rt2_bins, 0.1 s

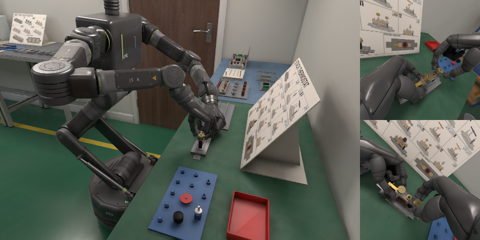R 508 -325 70, -1 -1 -100, 99 14 -1, 23, tips 15 28 124, 24 66 126, 6 65 125, -10 40 63, -22 39 58. L 513 -265 34, -32 -82 -47, -93 36 0, 5, tips 15 -32 124, 16 -61 125, 7 -44 65, -10 -42 57, -21 -41 52. Base. Camera 627 -962 491, -25 83 -50, 95 30 1

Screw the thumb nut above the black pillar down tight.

0 128 128 128 128 128 149 201 129 130 128 128 126 128 128 126 128 128 128 129 128 128 128 128 128 128 128 128 128 255 128 128 128 128 128 128 128 128 128 128 128 128 128 128 128 128 128 128
